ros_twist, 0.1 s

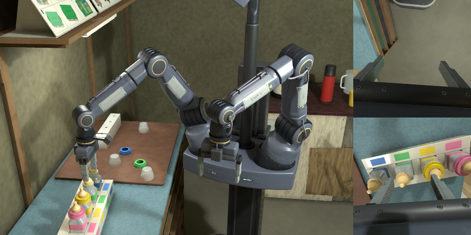R 470 -470 199, 1 0 -100, 98 22 1, 73. L 445 15 279, 0 0 -100, 0 100 0, 110. Base. Camera 1516 304 988, -84 -34 -41, -37 93 -1

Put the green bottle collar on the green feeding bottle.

right_twist: {linear: {x: -0.172, y: -0.007, z: -0.060}, angular: {x: 0.01, y: -0.01, z: 0.70}}
right_gripper: {position: 0.073}
left_twist: {linear: {x: 0.000, y: 0.000, z: 0.000}, angular: {x: 0.00, y: 0.00, z: 0.00}}
left_gripper: {position: 0.110}
cmd_vel: {linear: {x: 0.000, y: 0.000}, angular: {z: 0.00}}
